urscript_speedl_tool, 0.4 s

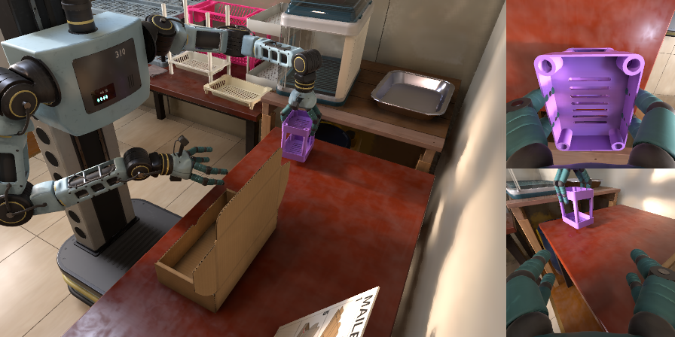R -101 651 855, 86 31 41, 43 0 -90, 104, tips 19 -60 131, 19 60 131, -19 60 131, -19 -60 131. L 170 627 1050, 0 100 0, -91 0 41, 81, tips 19 47 131, 19 -50 131, -19 -49 131, -19 48 131. Base. Camera 1352, 1 61 79, 100 -2 0

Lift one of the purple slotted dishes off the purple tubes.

speedl(in_tool([0.001, -0.001, 0.000, 0.00, 0.00, 0.00]), a=5) # right
rq_move(18) # right
set_thumb([0.000, 0.000, 0.000]) # right
set_index([0.000, 0.000, 0.000]) # right
set_middle([0.000, 0.000, 0.000]) # right
set_ring([0.000, 0.000, 0.000]) # right
speedl(in_tool([0.149, 0.055, -0.022, 0.01, 0.00, 0.62]), a=5) # left
rq_move(103) # left
set_thumb([0.000, 0.000, 0.000]) # left
set_index([0.000, 0.000, 0.000]) # left
set_middle([0.000, 0.000, 0.000]) # left
set_ring([0.000, 0.000, 0.000]) # left
set_base([0.000, 0.000, 0.000])
